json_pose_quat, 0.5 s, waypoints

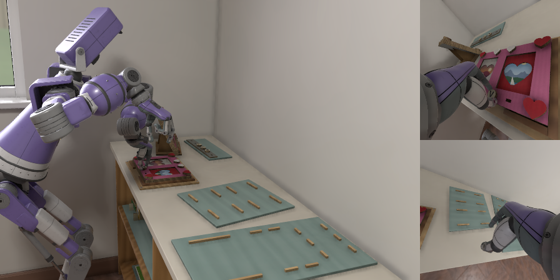R 401 -360 252, 0 0 -100, 94 -34 0, 27, tips 15 18 125, 15 76 126, 6 43 74, -10 40 66. L 368 -66 49, -5 6 -100, -60 -80 -2, 11, tips 15 -29 124, 16 -66 125, 7 -44 71, -10 -40 63. Base. Camera 241 -1713 661, 23 93 -29, 97 -23 4
{"right": {"position": [0.401, -0.360, 0.252], "rotation": [0.000, 0.818, 0.576, -0.001], "gripper": 0.027, "thumb": [0.015, 0.018, 0.125], "index": [0.015, 0.076, 0.126], "middle": [0.006, 0.043, 0.074], "ring": [-0.010, 0.040, 0.066]}, "left": {"position": [0.368, -0.066, 0.049], "rotation": [0.021, -0.947, 0.318, 0.034], "gripper": 0.011, "thumb": [0.015, -0.029, 0.124], "index": [0.016, -0.066, 0.125], "middle": [0.007, -0.044, 0.071], "ring": [-0.010, -0.040, 0.063]}, "base": [0.000, 0.000, 0.000]}

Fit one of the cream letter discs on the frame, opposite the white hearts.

{"right": {"position": [0.400, -0.359, 0.253]}, "left": {"position": [0.368, -0.066, 0.047], "gripper": 0.000, "thumb": [0.015, -0.031, 0.124], "index": [0.015, -0.063, 0.125], "middle": [0.006, -0.044, 0.071], "ring": [-0.010, -0.040, 0.064]}}
